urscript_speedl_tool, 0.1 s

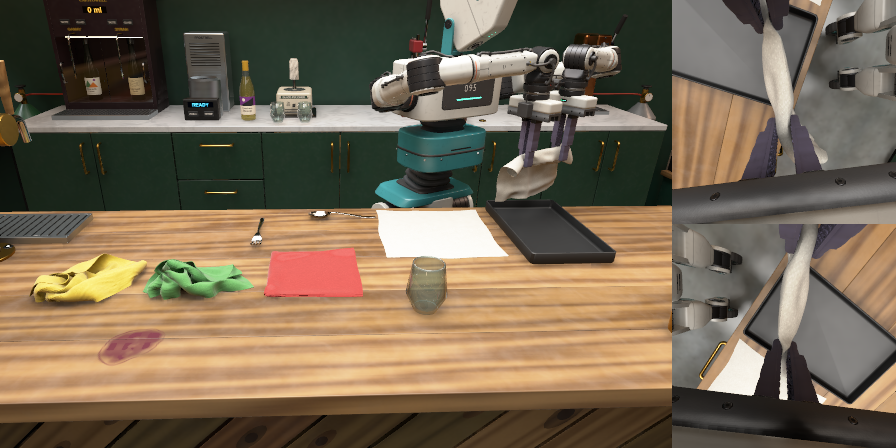R 508 377 1274, 0 100 0, 50 0 -86, 8. L 623 375 1335, -1 100 0, -48 0 88, 19. Base. Camera 1463, 0 40 91, 100 -1 0

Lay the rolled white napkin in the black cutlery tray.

speedl(in_tool([0.000, 0.000, 0.000, 0.00, 0.00, 0.00]), a=5) # right
rq_move(241) # right
speedl(in_tool([0.000, 0.000, 0.000, 0.00, 0.00, 0.00]), a=5) # left
rq_move(226) # left
set_base([0.000, 0.000, -0.09])
